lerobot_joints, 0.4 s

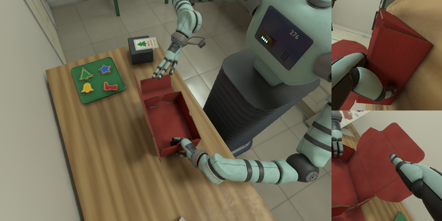R joints 33 61 -35 137 51 -71 66, 430 -142 174, 30 17 -94, 82 46 34, 25, tips 47 87 62, 23 121 81, 4 129 86. L joints 29 31 -23 89 98 -69 -62, 509 117 29, 41 -24 -88, 6 97 -24, 18, tips 11 -31 103, 17 -60 105, 3 -62 105. Torso joints 294. Base. Camera 680 285 759, -25 -41 -87, -89 44 5
{"right_j1.pos": 33.0, "right_j2.pos": 60.7, "right_j3.pos": -35.5, "right_j4.pos": 137.4, "right_j5.pos": 50.7, "right_j6.pos": -71.5, "right_j7.pos": 66.1, "right_grip.pos": 31, "right_thumb_x.pos": 46.5, "right_thumb_y.pos": 87.2, "right_thumb_z.pos": 62.2, "right_index_x.pos": 22.5, "right_index_y.pos": 121.2, "right_index_z.pos": 81.0, "right_middle_x.pos": 3.6, "right_middle_y.pos": 128.7, "right_middle_z.pos": 85.6, "left_j1.pos": 29.1, "left_j2.pos": 31.4, "left_j3.pos": -23.2, "left_j4.pos": 88.8, "left_j5.pos": 97.8, "left_j6.pos": -68.6, "left_j7.pos": -61.6, "left_grip.pos": 22, "left_thumb_x.pos": 10.8, "left_thumb_y.pos": -30.6, "left_thumb_z.pos": 103.2, "left_index_x.pos": 17.2, "left_index_y.pos": -59.9, "left_index_z.pos": 105.1, "left_middle_x.pos": 3.2, "left_middle_y.pos": -61.6, "left_middle_z.pos": 104.9, "t1.pos": 294.2, "forward.pos": 0.0, "left.pos": 0.0, "turn_left.pos": 0.0}

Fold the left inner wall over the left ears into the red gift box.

{"right_j1.pos": 32.9, "right_j2.pos": 60.7, "right_j3.pos": -35.5, "right_j4.pos": 137.3, "right_j5.pos": 50.6, "right_j6.pos": -71.4, "right_j7.pos": 66.0, "right_grip.pos": 31, "right_thumb_x.pos": 46.8, "right_thumb_y.pos": 87.0, "right_thumb_z.pos": 62.2, "right_index_x.pos": 22.6, "right_index_y.pos": 122.2, "right_index_z.pos": 80.2, "right_middle_x.pos": 3.7, "right_middle_y.pos": 128.0, "right_middle_z.pos": 86.2, "left_j1.pos": 29.1, "left_j2.pos": 31.4, "left_j3.pos": -23.2, "left_j4.pos": 89.0, "left_j5.pos": 97.6, "left_j6.pos": -68.5, "left_j7.pos": -61.4, "left_grip.pos": 20, "left_thumb_x.pos": 11.2, "left_thumb_y.pos": -32.0, "left_thumb_z.pos": 101.8, "left_index_x.pos": 17.1, "left_index_y.pos": -59.1, "left_index_z.pos": 104.9, "left_middle_x.pos": 3.3, "left_middle_y.pos": -61.3, "left_middle_z.pos": 105.0, "t1.pos": 294.4, "forward.pos": 0.0, "left.pos": 0.1, "turn_left.pos": 0.0}
